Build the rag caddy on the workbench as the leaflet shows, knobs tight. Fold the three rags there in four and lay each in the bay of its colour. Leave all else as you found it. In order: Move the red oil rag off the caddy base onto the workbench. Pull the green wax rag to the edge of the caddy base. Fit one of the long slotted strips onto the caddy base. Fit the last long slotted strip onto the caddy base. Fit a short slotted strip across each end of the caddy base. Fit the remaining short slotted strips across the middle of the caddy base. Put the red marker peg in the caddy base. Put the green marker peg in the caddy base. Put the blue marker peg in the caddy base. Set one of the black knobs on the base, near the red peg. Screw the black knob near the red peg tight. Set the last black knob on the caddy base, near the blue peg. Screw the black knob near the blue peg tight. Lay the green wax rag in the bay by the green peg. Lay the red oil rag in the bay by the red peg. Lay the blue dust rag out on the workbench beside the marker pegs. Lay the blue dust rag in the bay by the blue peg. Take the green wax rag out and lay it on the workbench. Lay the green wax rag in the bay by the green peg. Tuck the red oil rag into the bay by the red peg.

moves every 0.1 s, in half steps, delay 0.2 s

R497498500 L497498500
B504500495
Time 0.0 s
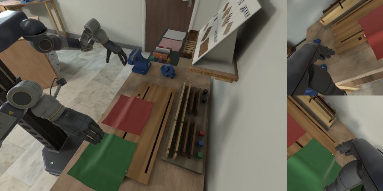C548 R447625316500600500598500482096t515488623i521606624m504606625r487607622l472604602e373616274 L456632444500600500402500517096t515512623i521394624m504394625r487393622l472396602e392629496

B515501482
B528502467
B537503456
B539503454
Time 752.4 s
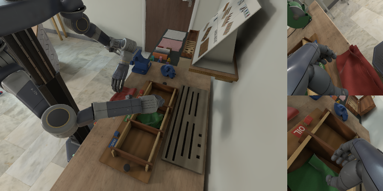C548 R514655370504600509537490592037t514521624i521573625m504573625r487574622l472575609e435596309 L464647406499600500542500591075t515498625i521408625m504408625r488407622l473407608e443625488

R488472484495500503500t501499500i500501500
R488474484495500503500
R489474482496500502500
R489474482496498502500t500499500m500501500l500501500
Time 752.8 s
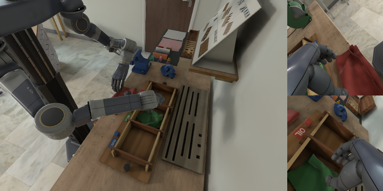C548 R512649367502600505537494593038t515520624i521574625m504573625r487574622l472576609e435591306 L464647406499600500542500591075t515498625i521408625m504408625r488407622l473407608e443625488

R488474484495498503500
R489472485493500502500
R491476486
R492484491496500502500
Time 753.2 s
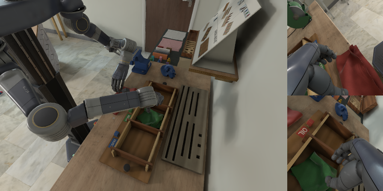C548 R510644363501600501537499593040t515520624i521574625m504574625r487574622l472577609e434587303 L464647406499600500542500591075t515498625i521408625m504408625r488407622l473407608e443625488

R495490493
hold
hold
hold
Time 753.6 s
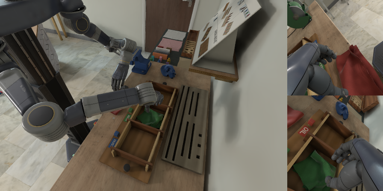C548 R510641361500600499537501593040t515520624i521574625m504574625r487574622l472577609e434585302 L464647406499600500542500591075t515498625i521408625m504408625r488407622l473407608e443625488

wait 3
R496500502
hold
hold
R496498496t500499500i500501500m500501500r500501500l500501500 L497500500r500501500
R489498482r500502500 L497506500t500498500i500502500m500501500
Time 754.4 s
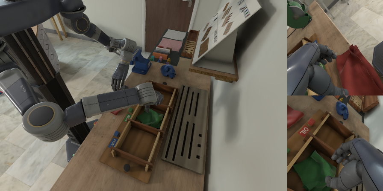C548 R509642362500600499537501593040t515520624i521574625m504574625r487574622l472577609e434586302 L464646406499600500542500591075t515498625i521408625m504408625r488407622l473407608e443625488

R480496466500502500500t500497500i500503500m500503500r500504500l500503500e482496476 L497512500500502500500t500493500i500505500m500502500r500502500l500501500
R470494449t500497500i500503500e467496462 L496516499t500499500i500502500m500501500r500501500
R465492434501504499500t500496500i500504500m500503500r500503500l500504500e459500456 L496520499499502499500t500494500i500504500m500503500r500502500
R462492431t500497500i500503500m500503500r500503500e454502456 L496522499499504499500t500501500i500499500m500501500
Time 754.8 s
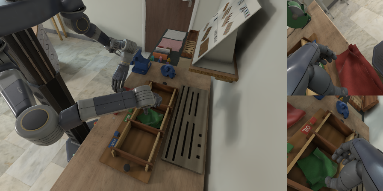C548 R506641355500600499537501593045t515517624i521577625m504577625r487578622l472579609e429585297 L464649406499600500543500590068t515494625i521412625m504410625r488409621l473410609e441626488

R462492431500504500500t500496500i500503500m500503500r500503500l500503500e452502460 L496522499t500502500i500499500r500502500l499498499
R462494431i500503500m500503500r500503500l500503500e456504466 L497524500501502499500t500502500m500501500
R462494431499502501500t500496500i500503500m500503500r500503500l500503500e456500469 L497524500501504499500t500501500i500501500m499500500r500502500l499498500
R463494433500504503500i500503500m500503500r500503500l500503500e456500471 L497524500t500495500i500503500m500501500r500501500
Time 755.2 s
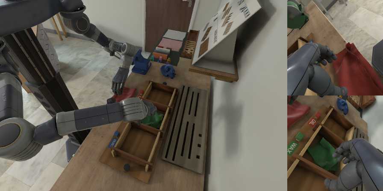C548 R498640339501600500540500592053t515513624i521581625m504581625r487581622l472583609e418586287 L464654406500600500545500589069t515495625i521412625m504411625r488411621l473413610e439627488

R462494431501504501500t500497500i500503500m500503500r500503500l500503500e455500473 L497524500500502500500t500499500i500502500m500502500r500501500
R461494433500504500500t500497500i500503500m500503500r500503500l501501500e450502475 L497526500t500498500i500502500
R457494435500504500500t500497500i500503500m500503500r500503500l501503500e453500477 L497528500t501492500i500505500m500504500r500501500l500501500
R457496435500506500500t500497500i500503500m500503500r500503500e449500479 L496530502t500499500i500501500m500501500r500501500
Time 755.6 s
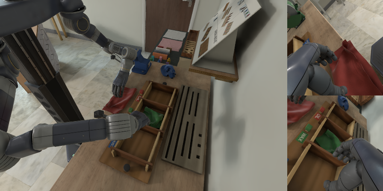C548 R490639324500600500543500590060t515509624i521584625m504584625r487585622l472587609e407586281 L464660406500600500546500589064t515493625i521414625m504413625r488412621l472410609e437628487

R457498435499508501500t500497500i500503500m500503500r500503500l500501500e449500482 L497530500t500495500i500503500m500502500r500502500l500501500
R457498437499508501500l500501500e452500484 L499532501t500503500i500498500m500499500
R460496440500506500500t500498500i500502500m500502500r500502500l500502499e455500487 L497532500m499500500
R466496451500504500500 L497524500m500499500
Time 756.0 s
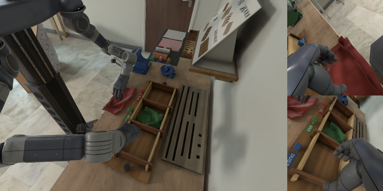C548 R481638310500600500548500588067t515506624i521588625m504588625r487589622l473590609e395586276 L463667405500600500546500589057t515488625i521417625m504415625r488414621l472412609e434630487

R475498467500504500500 L499516501m500501500
R486500485 Lm501500500
hold
hold
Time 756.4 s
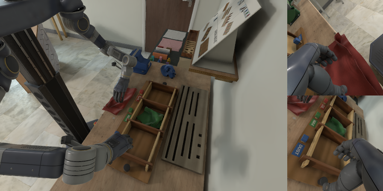C548 R475638302500600500550500587069t515505624i521589625m504589625r487590622l473588609e389586275 L463671405500600500546500589061t515491625i521415625m504415625r488414621l472412609e432631487

hold
R499498501 Lm499500500
hold
R499498501
hold
R500498503
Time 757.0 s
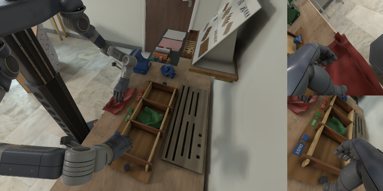C548 R476638302500600500550500587069t515505624i521589625m504589625r487590622l473588609e389586275 L463671405500600500546500589061t515491625i521415625m504415625r488414621l472412609e433631487

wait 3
L497502500
L497504500
L497504503
L497504503
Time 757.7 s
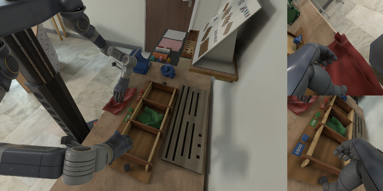C548 R476638302500600500550500587069t515505624i521589625m504589625r487590622l473588609e389586275 L463671405500600500546500589061t515491625i521415625m504415625r488414621l472412609e432631486

L499504501
L499504501
hold
L497502500
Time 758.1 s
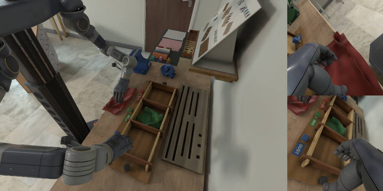C548 R476638302500600500550500587069t515505624i521589625m504589625r487590622l473588609e389586275 L463672405500600500546500589061t515491625i521415625m504415625r488414621l472412609e432631486

L497502500
L499502501
hold
L499502501
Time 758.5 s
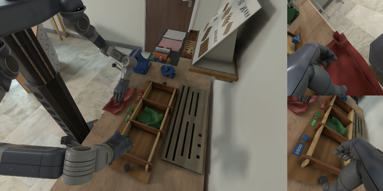C548 R476638302500600500550500587069t515505624i521589625m504589625r487590622l473588609e389586275 L463673405500600500546500589061t515491625i521415625m504415625r488414621l472412609e432631486

L499504501
L499504501
hold
hold
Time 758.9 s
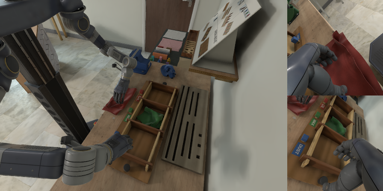C548 R476638302500600500550500587069t515505624i521589625m504589625r487590622l473588609e389586275 L463674405500600500546500589061t515491625i521415625m504415625r488414621l472412609e432631486

hold
L499500501499502501500
L497504503496502502500
L497506503
L499506501
